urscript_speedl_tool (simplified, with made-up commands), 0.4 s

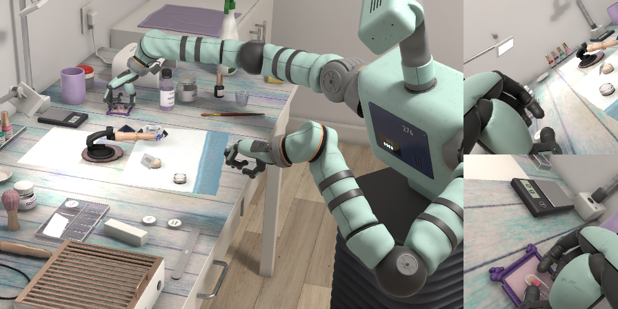R -276 851 1907, 3 98 -17, -98 -1 -18, 10, tips 15 22 91, 15 53 92, 5 36 59. L 44 740 1367, -35 88 31, 89 42 -19, 6, tips 15 -26 91, 15 -53 92, 6 -36 62. Camera 855, 2 46 89, 100 -4 0

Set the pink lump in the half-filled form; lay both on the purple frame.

right: speedl(in_tool([0.000, 0.000, 0.000, 0.00, 0.00, 0.00]), a=5)
right: rq_move(227)
right: set_thumb([0.000, 0.004, 0.000])
right: set_index([0.000, 0.000, 0.000])
right: set_middle([0.000, 0.000, 0.003])
left: speedl(in_tool([0.000, 0.000, 0.000, 0.00, 0.00, 0.00]), a=5)
left: rq_move(236)
left: set_thumb([0.000, 0.000, 0.000])
left: set_index([0.000, 0.000, 0.000])
left: set_middle([0.000, 0.000, 0.000])
